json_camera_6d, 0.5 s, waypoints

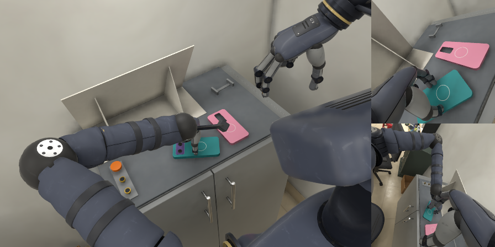R 202 -73 550, 12 68 72, -99 8 10, 77, tips 15 1 124, 24 93 125, 6 93 126, -10 40 66, -22 39 59. L 32 64 907, 12 68 73, -1 73 -68, 47, tips 15 -16 125, 24 -77 125, 6 -78 125, -10 -40 66, -21 -39 59. Base. Camera 739, -12 -68 -72
{"right": {"position": [0.202, -0.073, 0.550], "rotation": [-0.012, 0.730, -0.684, -0.992, 0.076, 0.100], "gripper": 0.077, "thumb": [0.015, 0.001, 0.124], "index": [0.024, 0.093, 0.125], "middle": [0.006, 0.093, 0.126], "ring": [-0.010, 0.040, 0.066], "little": [-0.022, 0.039, 0.059]}, "left": {"position": [0.032, 0.064, 0.907], "rotation": [0.993, -0.075, -0.093, -0.008, 0.731, -0.682], "gripper": 0.047, "thumb": [0.015, -0.016, 0.125], "index": [0.024, -0.077, 0.125], "middle": [0.006, -0.078, 0.125], "ring": [-0.010, -0.040, 0.066], "little": [-0.021, -0.039, 0.059]}, "base": [0.000, 0.000, 0.000]}

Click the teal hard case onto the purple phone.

{"right": {"position": [0.202, -0.073, 0.550], "rotation": [-0.012, 0.730, -0.684, -0.992, 0.077, 0.100], "gripper": 0.077, "thumb": [0.015, 0.001, 0.124], "index": [0.024, 0.092, 0.125], "middle": [0.006, 0.092, 0.126], "ring": [-0.010, 0.040, 0.066], "little": [-0.021, 0.039, 0.059]}, "left": {"position": [0.033, 0.074, 0.917], "rotation": [0.993, -0.075, -0.093, -0.008, 0.731, -0.682], "gripper": 0.049, "thumb": [0.015, -0.015, 0.125], "index": [0.024, -0.079, 0.125], "middle": [0.006, -0.079, 0.125], "ring": [-0.010, -0.040, 0.066], "little": [-0.021, -0.039, 0.060]}, "base": [0.000, 0.000, 0.000]}
